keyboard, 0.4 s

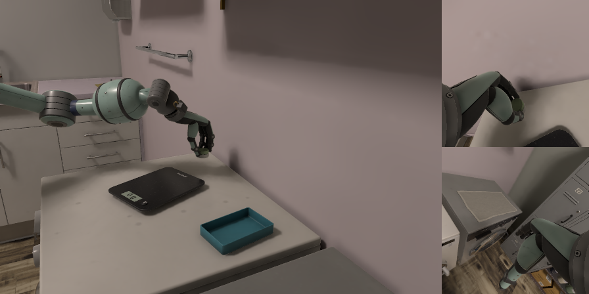R -471 154 269, 0 100 0, 77 0 -64, 96, tips 15 -12 123, 21 106 124, 4 106 125, -13 107 122. L -49 348 937, 17 98 -3, -66 9 -75, 27, tips 15 -25 124, 21 -67 126, 4 -67 126, -12 -61 122. Camera 429, 0 34 94, 100 -1 0

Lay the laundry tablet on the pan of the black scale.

L> a68 s61 e8 x15 middle 0 1 -1
